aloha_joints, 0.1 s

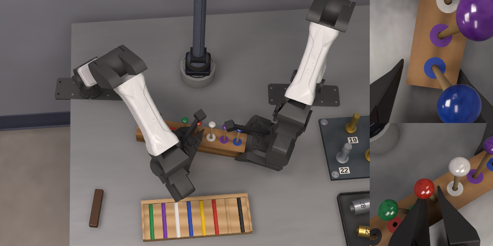R joints 38 35 95 74 46 59, 215 6 66, -65 38 -66, 51 86 -1, 18. L joints 21 -6 142 41 67 103, 236 119 22, -8 -38 -92, -99 16 2, 75. Camera 966 -9 1488, -48 -1 -88, -3 100 0
[0.371, -0.112, 2.475, 0.713, 1.174, 1.804, 1.00, 0.662, 0.605, 1.653, 1.287, 0.801, 1.037, 0.24]

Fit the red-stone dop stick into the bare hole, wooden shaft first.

[0.370, -0.113, 2.475, 0.718, 1.174, 1.800, 1.00, 0.644, 0.610, 1.637, 1.325, 0.809, 1.009, 0.24]
